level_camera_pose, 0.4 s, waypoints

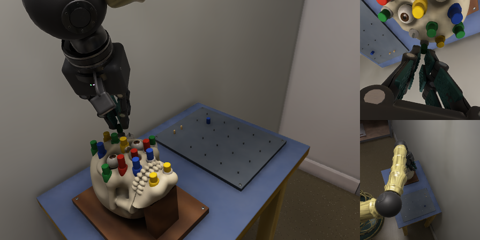R -126 245 413, 1 90 43, -100 0 2, 10. Camera 414, -3 54 84, 100 5 0
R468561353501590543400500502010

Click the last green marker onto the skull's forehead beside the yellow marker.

R468564353501590543400500502000
